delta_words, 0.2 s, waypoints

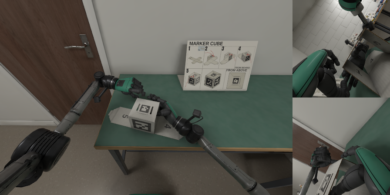R 12 370 329, -99 -10 10, 10 4 99, 96, tips 15 -11 123, 21 100 126, 4 139 114, -16 134 108, -31 123 86. L -20 355 375, 78 62 1, -54 67 50, 27, tips 16 -17 107, 16 -74 107, 6 -43 75, -10 -40 67, -21 -39 60. Base. Head 0 34. Camera 1258, 0 69 72, 100 0 0

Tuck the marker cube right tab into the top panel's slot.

R right 0t500500500i500500500m500501501r500500500l499501498 L left 7 up 3 near 20 tipaway 3 cw 6 open 1t501499500i500499500m500500500r500499500l499501501 B500500500 E500500
